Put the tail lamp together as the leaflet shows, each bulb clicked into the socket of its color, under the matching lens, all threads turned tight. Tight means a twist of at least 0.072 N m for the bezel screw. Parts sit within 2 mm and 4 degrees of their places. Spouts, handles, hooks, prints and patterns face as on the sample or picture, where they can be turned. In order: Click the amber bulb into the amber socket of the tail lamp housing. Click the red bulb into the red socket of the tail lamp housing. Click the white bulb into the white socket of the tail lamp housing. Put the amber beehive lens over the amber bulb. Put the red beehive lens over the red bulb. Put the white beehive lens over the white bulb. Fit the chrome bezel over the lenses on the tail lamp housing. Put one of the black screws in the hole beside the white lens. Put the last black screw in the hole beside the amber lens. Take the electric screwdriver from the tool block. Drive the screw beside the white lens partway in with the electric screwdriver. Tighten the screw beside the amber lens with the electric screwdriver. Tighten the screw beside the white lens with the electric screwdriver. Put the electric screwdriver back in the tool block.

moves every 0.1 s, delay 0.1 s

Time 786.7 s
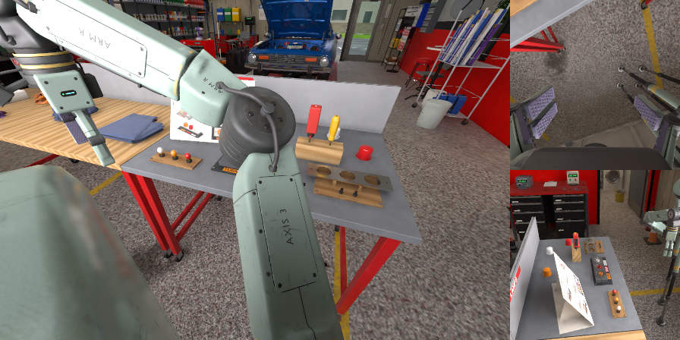C537 R421551338500600500573500432120e499532320 E543537

hold
R500497500
R500490500e500491500
R500482500e500482500
R500478500e500477500
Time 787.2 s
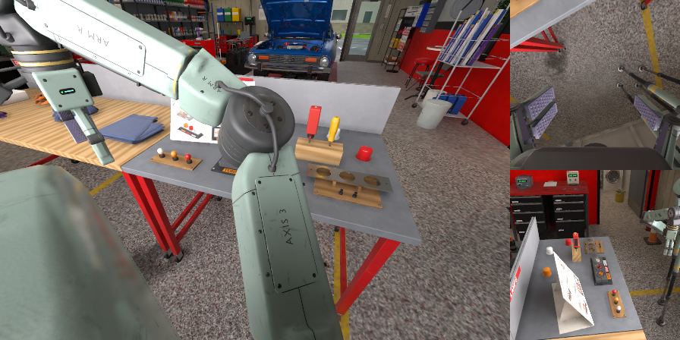C537 R421551338500600500573500432120e499533320 E543537

R500480500e500479500
R500485500e501483501
R500493500
hold
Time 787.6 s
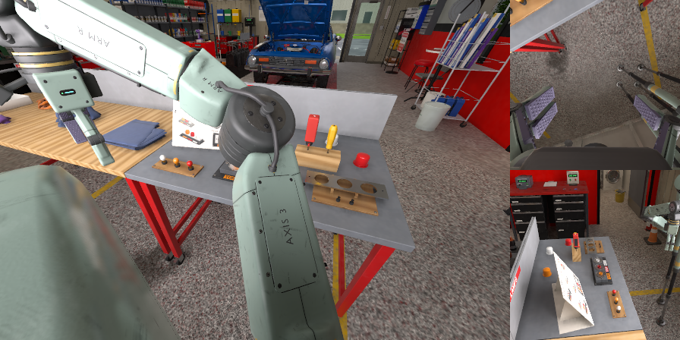C537 R421551338500600500573500432120e499532320 E543537

hold
hold
hold
B501500501
B507503507
